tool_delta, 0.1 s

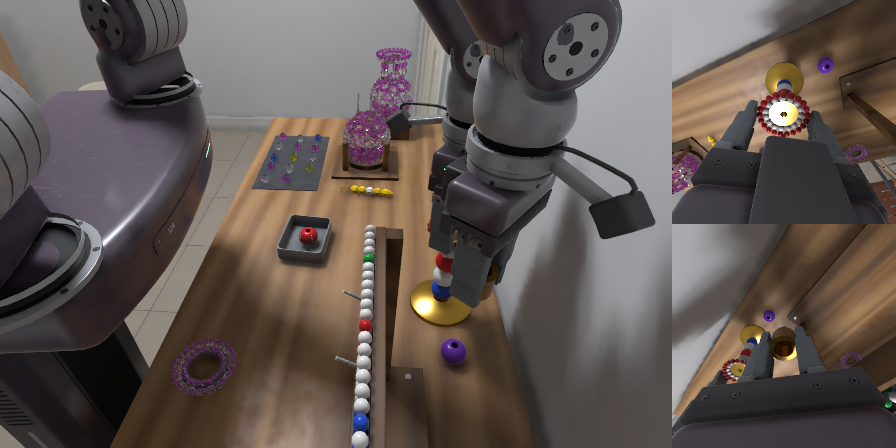R 130 295 284, 0 100 0, -72 0 -70, 31. L 149 348 431, 0 100 0, -61 0 -79, 71. Base. Camera 501, -1 62 78, 100 2 0

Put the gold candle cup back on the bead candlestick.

R500500500500500500490 L500500505500500500490 B500500500
